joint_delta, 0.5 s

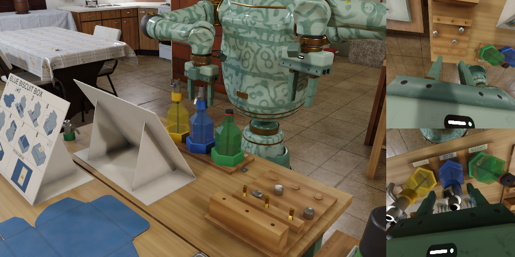R joints 92 9 -90 104 119 -110 -57, 386 28 197, 1 1 -100, -13 99 1, 75. L joints 142 81 -123 116 140 -117 73, 391 410 306, 1 -1 -100, 0 -100 1, 39. Torso joints 318. Base. Camera 1096 867 590, -57 -71 -42, -78 63 1

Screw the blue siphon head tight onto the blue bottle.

R500493500493501500500481 B500500500
